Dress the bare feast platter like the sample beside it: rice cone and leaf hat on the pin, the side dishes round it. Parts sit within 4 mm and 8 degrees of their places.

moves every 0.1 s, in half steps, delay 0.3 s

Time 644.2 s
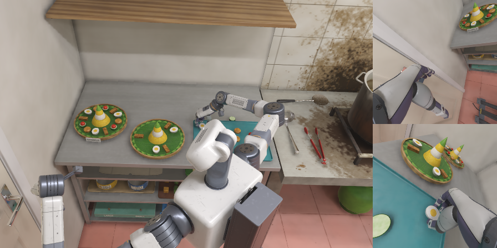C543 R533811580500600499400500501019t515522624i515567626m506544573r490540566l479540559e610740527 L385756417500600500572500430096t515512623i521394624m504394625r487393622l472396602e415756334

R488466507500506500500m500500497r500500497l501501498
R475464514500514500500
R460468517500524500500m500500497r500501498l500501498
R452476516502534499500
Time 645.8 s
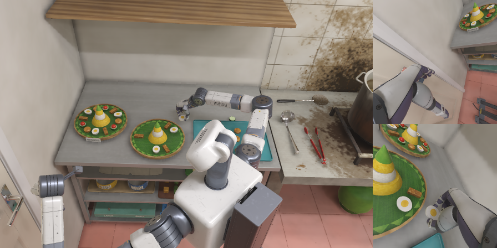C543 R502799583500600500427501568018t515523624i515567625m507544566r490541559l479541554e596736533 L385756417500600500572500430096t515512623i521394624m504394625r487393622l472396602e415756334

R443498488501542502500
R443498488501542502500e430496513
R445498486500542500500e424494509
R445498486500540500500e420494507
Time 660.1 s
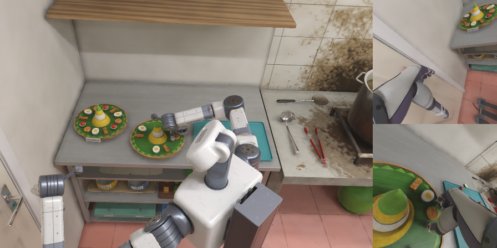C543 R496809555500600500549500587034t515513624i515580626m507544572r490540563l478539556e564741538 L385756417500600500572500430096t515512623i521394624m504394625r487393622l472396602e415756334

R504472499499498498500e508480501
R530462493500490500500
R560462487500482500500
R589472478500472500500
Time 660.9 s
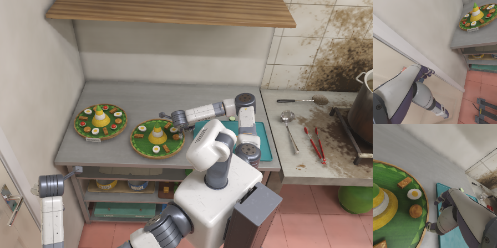C543 R509801552500600500536500593034t515513624i515580626m506544574r490540566l479539560e577737538 L385756417500600500572500430096t515512623i521394624m504394625r487393622l472396602e415756334

R606500475499462498500
R609502476500462500500
R608504474500462500500e639500378
R608506474500464500500e630502363
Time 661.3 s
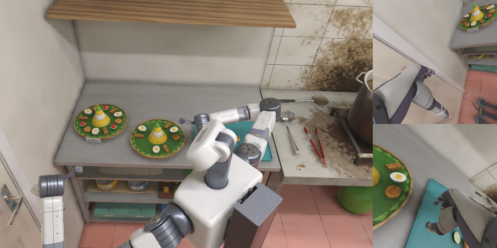C543 R530799547501600500512500599034t515513624i515580626m506544574r490540566l479539560e605736529 L385756417500600500572500430096t515512623i521394624m504394625r487393622l472396602e415756334

R608506474500464500500e618502347
R609508476500464500500e599492338
R609510476500464500500e578480334
R604512475500462500500e553464350
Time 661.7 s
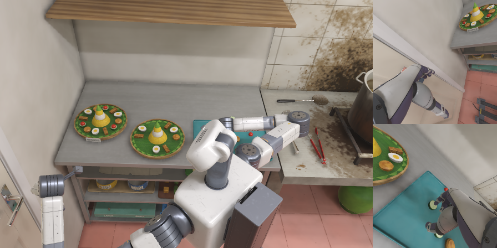C543 R551800543501600500487500599034t515513624i515580626m506544574r490540566l479539560e632736508 L385756417500600500572500430096t515512623i521394624m504394625r487393622l472396602e415756334

R595512476500462500500e532452373
R572510483500468500500
R548508491500476500500
R523504498500484500500
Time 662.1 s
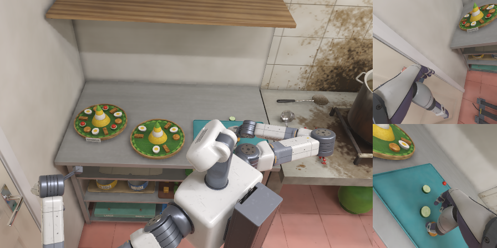C543 R571802538501600500463500593034t515513624i515580626m506544574r490540566l479539560e648733477 L385756417500600500572500430096t515512623i521394624m504394625r487393622l472396602e415756334

R510502500
hold
hold
hold
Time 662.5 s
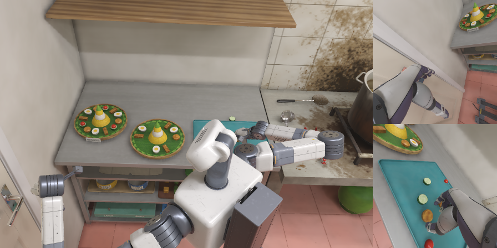C543 R580804536501600500449500586034t515513624i515580626m506544574r490540566l479539560e650724465 L385756417500600500572500430096t515512623i521394624m504394625r487393622l472396602e415756334

R500518500
R502534499498500501500
R503540500
R503534500
R500524500
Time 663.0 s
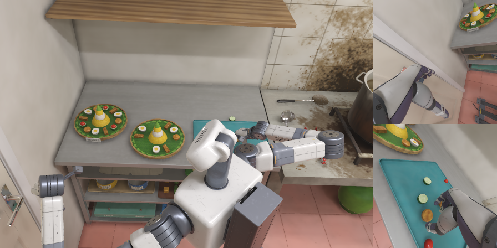C543 R580805536501600500449500586034t515513624i515580626m506544574r490540566l479539560e650724465 L385756417500600500572500430096t515512623i521394624m504394625r487393622l472396602e415756334

R500516500
R500508500
hold
hold
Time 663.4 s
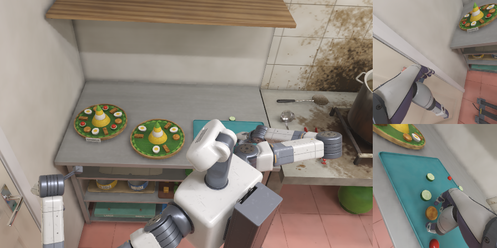C543 R580811536500600499449500586034t515513624i515580626m506544574r490540566l479539560e650727467 L385756417500600500572500430096t515512623i521394624m504394625r487393622l472396602e415756334

Rt500505500i500495500
hold
Rt500505500i500495500
Rt500504500i500494500
Rt500504500i500494500
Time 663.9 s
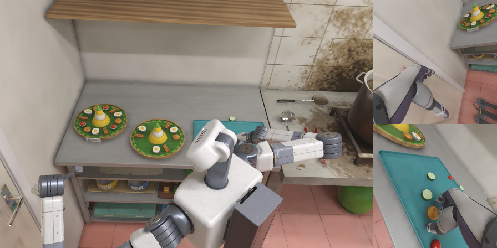C543 R580812536500600500449500586032t515514624i515579626m506544574r490540566l479539560e650727468 L385756417500600500572500430096t515512623i521394624m504394625r487393622l472396602e415756334

Rt500504500i500493500
Rt500504500i500493500
Rt500503499i500495499
R500498500t500506499i501493498m500500498r500500497l500501498
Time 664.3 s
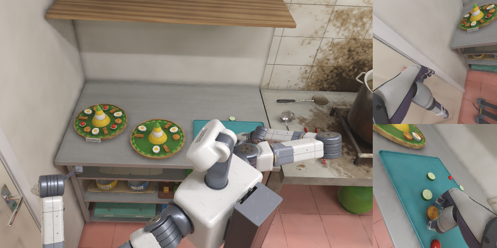C543 R580812536500600500449500586024t515519624i515573626m506544574r490540566l479539560e650727468 L385756417500600500572500430096t515512623i521394624m504394625r487393622l472396602e415756334

R497486500m500500497l501500497e501498494
R490470500t501508499i501493499m500500497r500500497e501498492
R462460499m500500497r500500497l501500497e498506511
R430460497m500500497r500500497
R403466498
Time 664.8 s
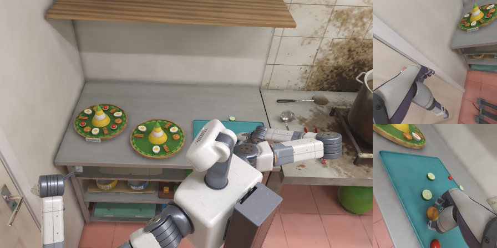C543 R580812536500600499449500586021t515520624i515569625m506544573r490540565l478539559e650727468 L385756417500600500572500430096t515512623i521394624m504394625r487393622l472396602e415756334

R393474500m500500497r500501498l500501499
R387478500
R386484498
R388488497
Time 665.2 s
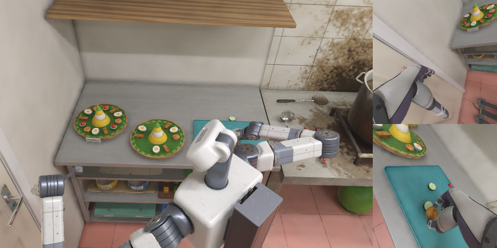C543 R569804535500600499449501586020t515521624i515569626m506544569r490540561l479539555e649730474 L385756417500600500572500430096t515512623i521394624m504394625r487393622l472396602e415756334

R387490500
R386490498
R386492498
R386494498
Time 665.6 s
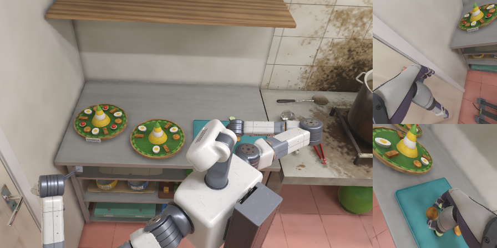C543 R547801535500600499449501586020t515521624i515569626m506544567r490541560l479540554e640735497 L385756417500600500572500430096t515512623i521394624m504394625r487393622l472396602e415756334

R386496498
R386496498
R388498497e374494569
R388500497
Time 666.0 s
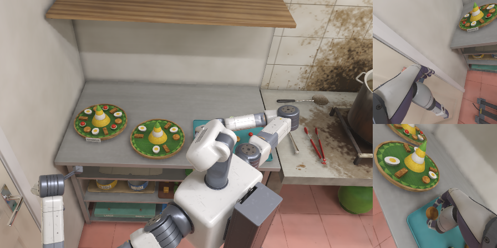C543 R525799535500600499449501586020t515521624i515569626m506544567r490541560l479540554e620736520 L385756417500600500572500430096t515512623i521394624m504394625r487393622l472396602e415756334

R386500498
R386500498
R386502498
R388504497
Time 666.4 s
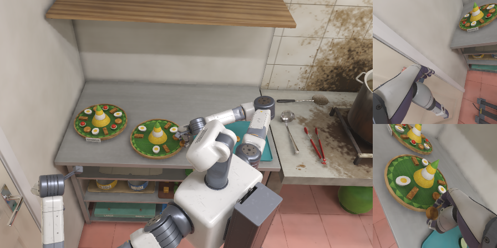C543 R503799534500600500449501586020t515521624i515569626m506544567r490541560l479540554e595736533 L385756417500600500572500430096t515512623i521394624m504394625r487393622l472396602e415756334

R388506497e388502507
R390508497e392502499
R399508498e402504493
R423508498
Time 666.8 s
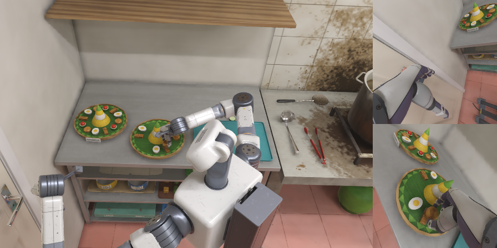C543 R480799533500600499449501586020t515521624i515569626m506544567r490541560l479540554e572737538 L385756417500600500572500430096t515512623i521394624m504394625r487393622l472396602e415756334

R449506498
R474502499
R490500500
R498500501
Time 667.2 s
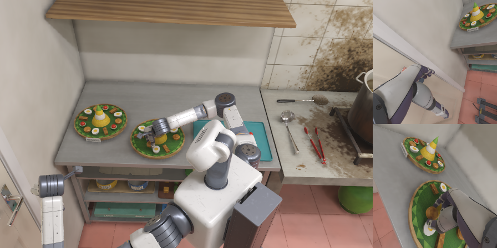C543 R461801533501600499449501586020t515521624i515569626m506544567r490541560l479540554e552737537 L384756417500600500572500430096t515512623i521394624m504394625r487393622l472396602e415756334

hold
hold
hold
R498514501
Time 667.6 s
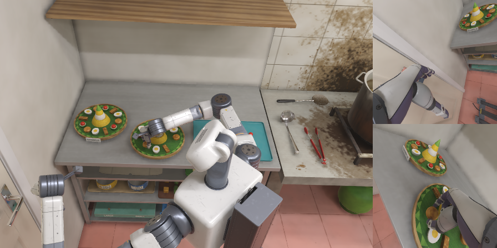C543 R457801533500600499449501586020t515521624i515569626m506544567r490541560l479540554e549738536 L385756417500600500572500430096t515512623i521394624m504394625r487393622l472396602e415756334

R498528501
R498534501
R500530503
R501524502
R500516500
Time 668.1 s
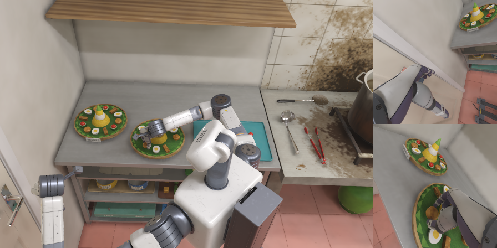C543 R457804533500600499449501586020t515521624i515569626m506544567r490541560l479540554e549739536 L385756417500600500572500430096t515512623i521394624m504394625r487393622l472396602e415756334

hold
R500502500
hold
hold
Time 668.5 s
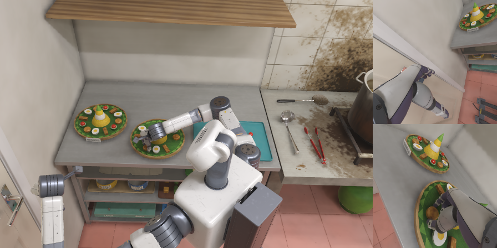C543 R457809533500600499449501586020t515521624i515569626m506544567r490541560l479540554e548742536 L385756417500600500572500430096t515512623i521394624m504394625r487393622l472396602e415756334

Rt500503499i500496499
Rt501500500i500499500
Rt500498500i500502500
Rt500496500i500505500
Rt499491500i500512500m500500502r500500502l500500501
Rt500492500i500510500m500500505l500500502
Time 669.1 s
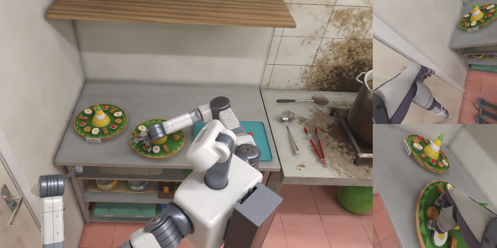C543 R457809533500600500449500586021t515521624i515569626m506544567r490541560l479540554e548742536 L385756417500600500572500430096t515512623i521394624m504394625r487393622l472396602e415756334

Rt500497500i500506500m500500506r499501503l500500503
Rm500500505r499500503
R500492500i500499500m500500503
R500476500502498499500r500500502l500500502e501482502
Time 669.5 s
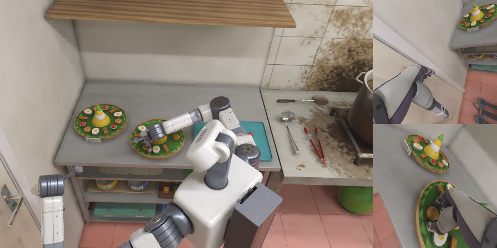C543 R457809533500600500449500586033t515513624i515579626m506543568r491541561l479540555e548742536 L385756417500600500572500430096t515512623i521394624m504394625r487393622l472396602e415756334

R518460494m500500501r500500502e516472505
R549450486
R584456485r500499501l500499501
R604468492
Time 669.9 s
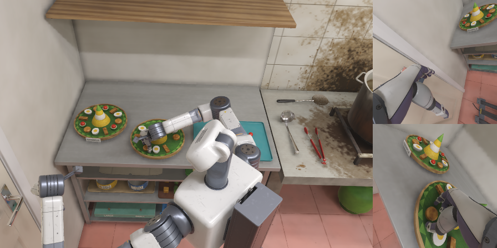C543 R457807533500600500449500586033t515514624i515580626m506543574r490541564l478540558e549741536 L385756417500600500572500430096t515512623i521394624m504394625r487393622l472396602e415756334

R614482499
R618490507l501500500e620488497
R618494511
R618498514
